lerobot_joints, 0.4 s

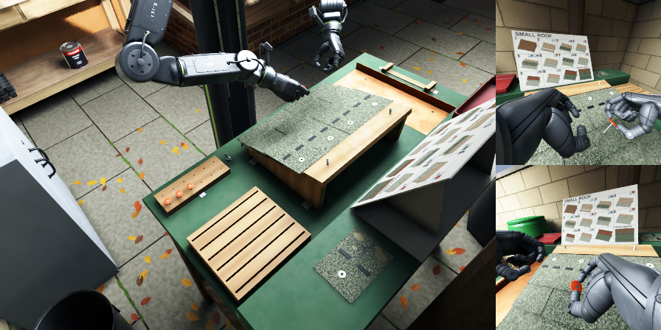R joints 25 52 -84 123 -27 -35 132, 343 -34 992, 4 75 -66, 100 -2 3, 8, tips 15 25 90, 15 53 91, 6 38 55, -9 35 50, -18 34 45. L joints -8 39 -37 130 19 -40 63, 347 39 1025, -2 -69 -73, -100 7 -3, 8, tips 14 -25 90, 15 -54 92, 5 -36 62, -9 -34 55, -18 -33 50. Torso joints 925. Base. Camera 899 -661 1625, -53 37 -76, 64 76 -8
{"right_j1.pos": 24.9, "right_j2.pos": 52.4, "right_j3.pos": -83.7, "right_j4.pos": 122.9, "right_j5.pos": -26.6, "right_j6.pos": -34.5, "right_j7.pos": 132.2, "right_grip.pos": 10, "right_thumb_x.pos": 14.5, "right_thumb_y.pos": 25.1, "right_thumb_z.pos": 89.6, "right_index_x.pos": 14.8, "right_index_y.pos": 53.3, "right_index_z.pos": 90.9, "right_middle_x.pos": 5.5, "right_middle_y.pos": 37.6, "right_middle_z.pos": 55.0, "right_ring_x.pos": -8.7, "right_ring_y.pos": 34.7, "right_ring_z.pos": 49.6, "right_little_x.pos": -18.1, "right_little_y.pos": 34.1, "right_little_z.pos": 44.9, "left_j1.pos": -8.4, "left_j2.pos": 39.4, "left_j3.pos": -36.7, "left_j4.pos": 129.6, "left_j5.pos": 19.1, "left_j6.pos": -40.4, "left_j7.pos": 62.9, "left_grip.pos": 9, "left_thumb_x.pos": 14.4, "left_thumb_y.pos": -25.1, "left_thumb_z.pos": 90.4, "left_index_x.pos": 14.7, "left_index_y.pos": -53.9, "left_index_z.pos": 91.9, "left_middle_x.pos": 5.4, "left_middle_y.pos": -36.4, "left_middle_z.pos": 62.0, "left_ring_x.pos": -8.7, "left_ring_y.pos": -33.7, "left_ring_z.pos": 55.3, "left_little_x.pos": -17.8, "left_little_y.pos": -32.6, "left_little_z.pos": 49.7, "t1.pos": 925.1, "forward.pos": 0.0, "left.pos": 0.0, "turn_left.pos": 0.0}

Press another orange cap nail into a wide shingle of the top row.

{"right_j1.pos": 29.9, "right_j2.pos": 50.3, "right_j3.pos": -86.7, "right_j4.pos": 121.9, "right_j5.pos": -21.7, "right_j6.pos": -35.7, "right_j7.pos": 126.0, "right_grip.pos": 5, "right_thumb_x.pos": 14.8, "right_thumb_y.pos": 27.1, "right_thumb_z.pos": 88.8, "right_index_x.pos": 15.5, "right_index_y.pos": 51.6, "right_index_z.pos": 90.2, "right_middle_x.pos": 5.5, "right_middle_y.pos": 37.6, "right_middle_z.pos": 54.9, "right_ring_x.pos": -8.8, "right_ring_y.pos": 34.9, "right_ring_z.pos": 49.4, "right_little_x.pos": -17.8, "right_little_y.pos": 34.1, "right_little_z.pos": 44.8, "left_j1.pos": 4.1, "left_j2.pos": 60.2, "left_j3.pos": -43.8, "left_j4.pos": 127.5, "left_j5.pos": 39.7, "left_j6.pos": -30.5, "left_j7.pos": 45.7, "left_grip.pos": 9, "left_thumb_x.pos": 14.5, "left_thumb_y.pos": -25.1, "left_thumb_z.pos": 90.4, "left_index_x.pos": 15.4, "left_index_y.pos": -54.1, "left_index_z.pos": 91.9, "left_middle_x.pos": 5.4, "left_middle_y.pos": -36.6, "left_middle_z.pos": 61.9, "left_ring_x.pos": -8.8, "left_ring_y.pos": -34.3, "left_ring_z.pos": 55.0, "left_little_x.pos": -17.4, "left_little_y.pos": -32.5, "left_little_z.pos": 49.6, "t1.pos": 925.1, "forward.pos": -0.1, "left.pos": -0.1, "turn_left.pos": 0.0}
